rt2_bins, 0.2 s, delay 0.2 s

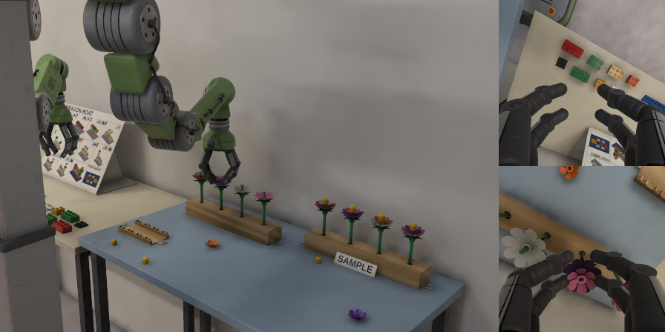R 559 -20 928, 0 0 -100, -44 90 0, 19, tips 18 -17 145, 18 18 145, -18 23 147, -18 -25 146. L 333 441 976, 0 0 -100, -38 93 0, 36, tips 18 26 147, 18 -26 147, -18 -25 147, -18 26 147. Base. Camera -650 -1084 1453, 75 59 -29, 62 -78 1

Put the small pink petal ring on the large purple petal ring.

0 128 128 128 128 128 128 193 128 121 128 128 134 129 128 135 129 128 122 129 128 128 128 128 128 128 181 128 128 128 128 128 128 128 128 128 128 128 128 128 128 128
